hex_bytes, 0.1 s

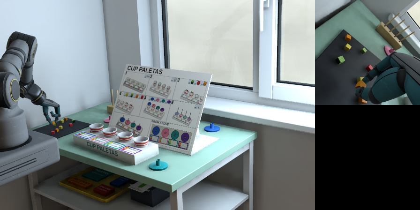R -475 595 1810, 0 100 0, 80 0 60, 2, tips 13 30 104, 13 51 105, 6 37 59. Base. Camera 640, -2 29 96, 100 6 0

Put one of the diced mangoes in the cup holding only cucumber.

70184879C7FD8047D1FFE800800800800800800800800800800800800
